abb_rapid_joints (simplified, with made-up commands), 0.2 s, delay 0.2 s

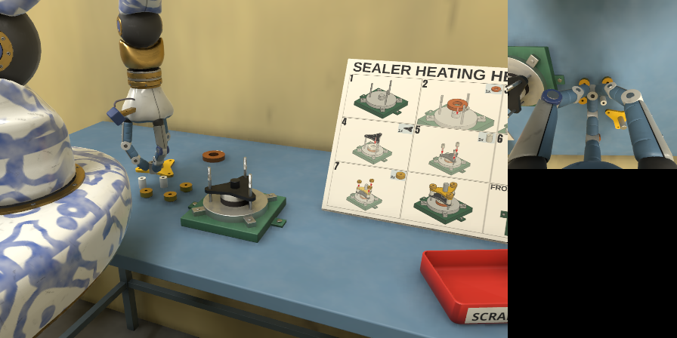R joints 35 32 43 138 -51 28 -9, 363 18 87, -1 0 -100, 49 87 -1, 11, tips 0 -13 146, 12 6 146, -11 7 146. Torso joints 584. Base. Camera -280 -458 404, 85 35 -39, 38 -92 0
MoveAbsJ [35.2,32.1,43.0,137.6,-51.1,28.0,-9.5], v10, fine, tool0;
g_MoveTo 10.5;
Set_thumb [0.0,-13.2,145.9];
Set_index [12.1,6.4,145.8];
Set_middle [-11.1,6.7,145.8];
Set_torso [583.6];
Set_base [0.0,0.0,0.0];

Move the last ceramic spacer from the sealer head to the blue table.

MoveAbsJ [13.4,39.4,34.0,133.6,-59.6,24.1,11.2], v500, fine, tool0;
g_MoveTo 0.0;
Set_thumb [0.0,-6.0,142.6];
Set_index [2.8,0.8,140.8];
Set_middle [-2.3,1.8,140.9];
Set_base [0.1,0.1,0.0];
